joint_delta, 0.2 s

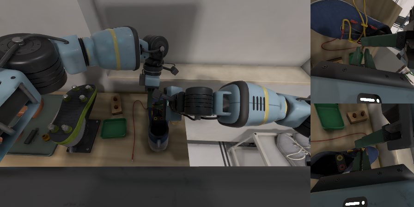R joints 89 35 -84 124 -140 63 -1, 460 -11 933, 48 49 -73, 85 -5 52, 4. L joints 113 5 -103 68 -65 96 -28, 467 21 938, -42 10 -90, -91 -4 42, 14. Torso joints 446. Base. Head 0 54. Camera 164 0 1350, 59 0 -81, 0 -100 0

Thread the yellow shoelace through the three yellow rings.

R500500500500500500500496 L500505502507499495500500 B500500500
